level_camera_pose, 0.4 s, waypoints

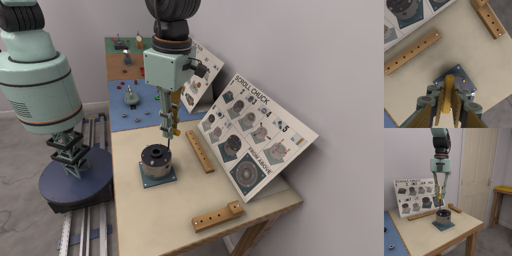R -34 367 446, 0 100 0, -38 0 -93, 14. Base. Camera 1419, 6 62 78, 100 -9 0
R492592362500600500462500407014 B500500500

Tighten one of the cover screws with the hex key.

R491590362500600500515500401011
